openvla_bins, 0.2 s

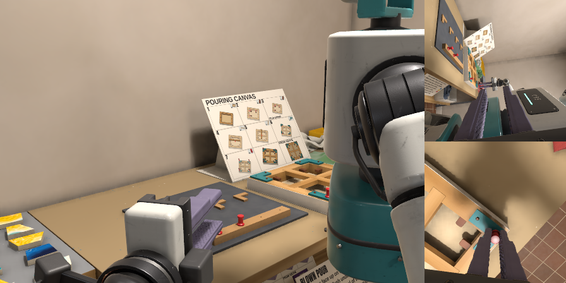R 509 78 1323, 2 97 23, 95 6 -31, 15. L -3 88 539, 32 -23 92, -3 -97 -23, 30. Base. Camera 458, -2 -97 -23

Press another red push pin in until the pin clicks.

128 133 129 128 128 128 0 128 128 128 128 128 128 60 128 128 128
